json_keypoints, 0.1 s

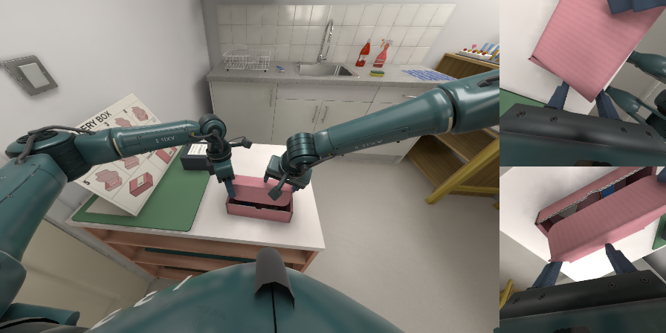R 469 -53 126, 36 10 -93, 21 96 18, 81. L 450 104 110, -12 -18 -98, -93 -31 17, 48. Base. Head 6 43. Camera 111 8 533, 72 7 -69, 10 -100 0
{"right": {"points": [425.9, -64.8, 236.9, 458.6, -101.7, 116.4, 480.0, -4.7, 134.9]}, "left": {"points": [463.6, 125.2, 227.3, 417.8, 93.5, 115.7, 481.2, 114.6, 104.3]}, "base": [0.0, 0.0, 0.000], "head": [0.100, 0.758]}

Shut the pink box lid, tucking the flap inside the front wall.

{"right": {"points": [425.5, -62.5, 237.2, 458.7, -98.0, 116.5, 479.9, -1.7, 135.8]}, "left": {"points": [462.1, 123.0, 227.6, 417.4, 90.8, 115.8, 480.6, 111.2, 104.9]}, "base": [0.0, -0.2, 0.000]}
